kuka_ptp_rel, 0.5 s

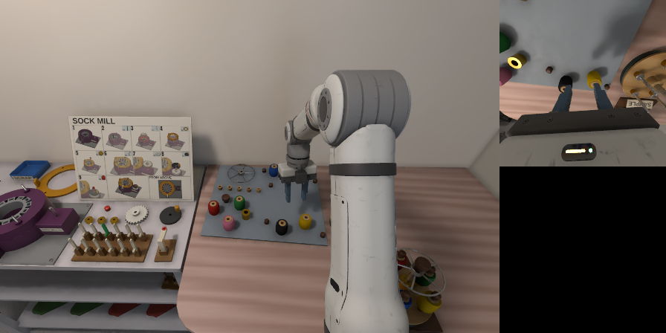R joints -3 34 100 -3 60 -7, 554 15 119, -24 -5 -97, 19 -98 1, 42. Torso joints 481. Base. Camera 8 152 721, 76 2 -65, 3 -100 0

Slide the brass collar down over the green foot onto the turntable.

PTP_REL {A1 -12.47, A2 10.60, A3 -11.71, A4 0.35, A5 11.61, A6 3.48}
